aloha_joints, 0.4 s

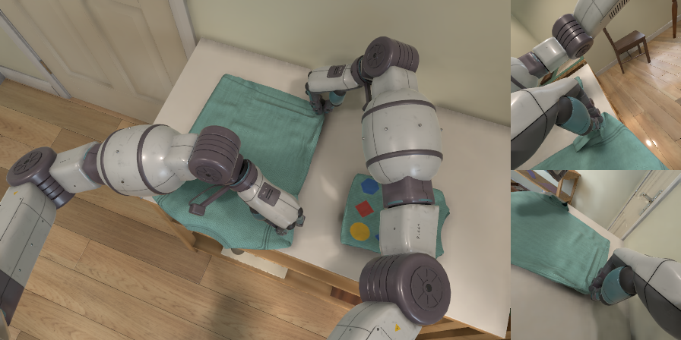R joints 109 22 -60 53 96 -81 -63, 933 -85 802, 0 1 -100, 3 100 1, 0, tips 20 52 154, 31 64 155, 7 62 153. L joints 95 29 -59 115 81 -73 -15, 597 -105 834, 0 -8 -100, 0 100 -8, 0, tips 19 -54 153, 31 -62 155, 6 -61 153. Torso joints 282. Base. Camera 360 -210 1743, 34 21 -92, 40 -91 -6
[1.659, 0.505, -1.033, 2.013, 1.410, -1.271, -0.255, 0.00, 0.019, -0.054, 0.153, 0.031, -0.062, 0.155, 0.006, -0.061, 0.153, 1.905, 0.377, -1.041, 0.924, 1.677, -1.422, -1.104, 0.00, 0.020, 0.052, 0.154, 0.031, 0.064, 0.155, 0.007, 0.062, 0.153, 0.282, 0.000, 0.000, 0.000]

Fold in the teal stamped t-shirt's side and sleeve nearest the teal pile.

[1.664, 0.507, -1.029, 2.013, 1.418, -1.276, -0.254, 0.00, 0.026, -0.087, 0.137, 0.028, -0.038, 0.143, 0.007, -0.053, 0.149, 1.907, 0.378, -1.040, 0.930, 1.676, -1.423, -1.099, 0.00, 0.026, 0.087, 0.137, 0.028, 0.038, 0.143, 0.007, 0.053, 0.149, 0.282, 0.000, 0.000, 0.000]
